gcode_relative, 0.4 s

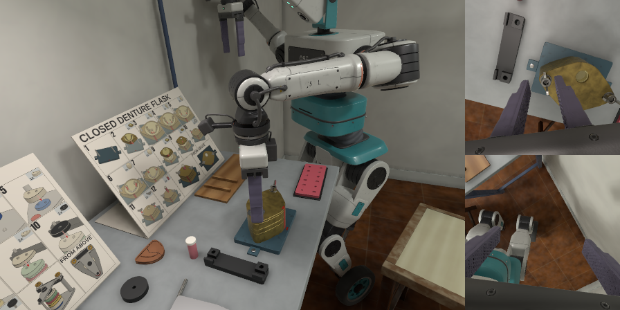R 310 -230 336, 0 0 -100, 0 -100 0, 128. L 570 409 105, 0 -1 -100, -42 -91 0, 39. Base. Camera 786 852 497, -32 -83 -46, -91 41 -9

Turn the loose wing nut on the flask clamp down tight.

T2 G91 G1 X-17.1 Y22.1 Z-0.7 A0.0 B-0.1 C9.2 S38.5
